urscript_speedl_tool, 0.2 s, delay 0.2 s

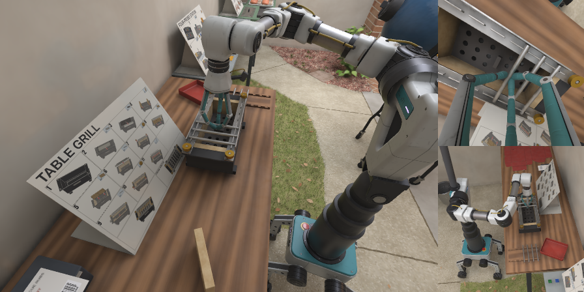R 5 475 582, 0 100 0, -21 0 -98, 5, tips 0 -14 200, 5 4 199, -5 4 200. Base. Camera 1462, 2 70 71, 100 -3 0

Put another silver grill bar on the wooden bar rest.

speedl(in_tool([0.014, -0.050, -0.104, -0.01, 0.00, 0.05]), a=5)
rq_move(255)
set_thumb([0.000, 0.000, 0.000])
set_index([0.000, 0.000, 0.000])
set_middle([0.000, 0.000, 0.000])
set_base([0.000, 0.000, 0.00])
